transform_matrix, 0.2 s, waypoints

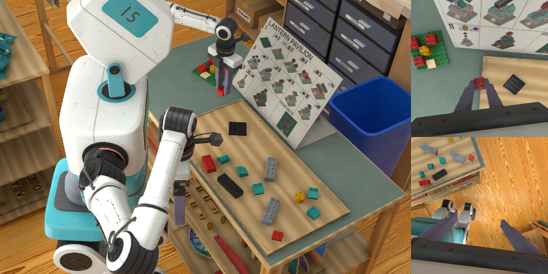R 240 -260 1063, 0 0 -100, 0 -100 0, 128. L 393 436 835, 1 -1 -100, 67 -74 1, 30. Base. Camera 251 -1136 2146, 4 71 -70, 100 -2 3
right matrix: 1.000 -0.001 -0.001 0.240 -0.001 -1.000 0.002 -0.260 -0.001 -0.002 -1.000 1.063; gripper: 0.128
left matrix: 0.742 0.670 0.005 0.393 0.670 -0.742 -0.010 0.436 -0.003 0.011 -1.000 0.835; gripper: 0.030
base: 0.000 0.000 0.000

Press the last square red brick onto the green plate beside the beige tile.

right matrix: 1.000 -0.001 -0.001 0.240 -0.001 -1.000 0.001 -0.260 -0.001 -0.001 -1.000 1.063
left matrix: 0.732 0.682 0.002 0.385 0.682 -0.732 0.002 0.490 0.003 0.000 -1.000 0.834; gripper: 0.000
